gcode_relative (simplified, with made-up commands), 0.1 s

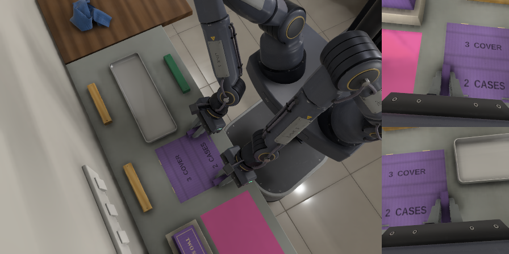R 440 -145 17, 50 -11 -86, -21 -98 0, 15. L 477 32 17, 51 -11 -86, -20 -98 0, 15. Base. Camera 678 135 1021, -22 -28 -93, -78 62 0

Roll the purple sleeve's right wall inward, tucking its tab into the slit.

T1 G91 G1 X1.0 Y-0.5 Z2.4 A0.8 B3.2 C-0.2 S11.5
T2 G91 G1 X1.0 Y0.2 Z1.9 A0.7 B3.2 C0.0 S11.8
